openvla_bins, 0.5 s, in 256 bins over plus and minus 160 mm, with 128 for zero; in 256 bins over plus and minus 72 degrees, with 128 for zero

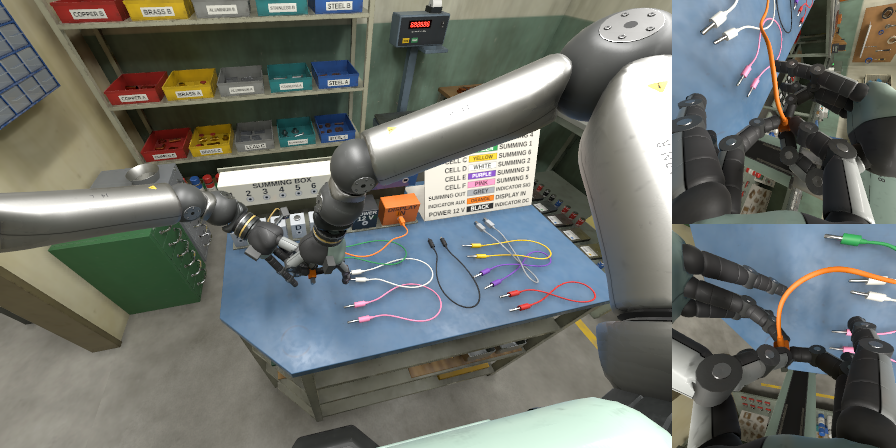R -54 112 598, -26 63 73, 94 -1 35, 11, tips 0 -17 128, 23 78 145, 0 12 130, -23 77 145. L -62 95 597, 83 55 8, 36 -41 -84, 7, tips 0 14 144, 23 -89 139, 0 -11 145, -23 -89 140. Base. Camera 1514, 0 -69 -73

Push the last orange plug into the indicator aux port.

128 128 128 128 128 128 29 128 122 131 128 128 128 128 135 131 128 128 128 128 128 128 128 128 128 0 128 128 128 128 133 131 128 128 128 128 128 127 128 128 128
